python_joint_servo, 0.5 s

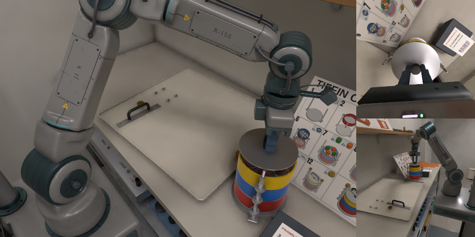R joints -17 33 -67 98 32 71 -10, 480 -247 208, 0 0 -100, -74 -68 0, 26. Torso joints 515. Base. Camera 55 -482 668, 45 62 -64, 79 -62 -5
arm.servo_j([-0.296, 0.583, -1.171, 1.704, 0.564, 1.247, -0.180])
arm.gripper.move(0.026)
torso.move(0.515)
base.move(0.000, 0.000, 0.000)

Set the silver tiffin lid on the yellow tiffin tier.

arm.servo_j([-0.282, 0.599, -1.157, 1.712, 0.580, 1.223, -0.192])
arm.gripper.move(0.000)
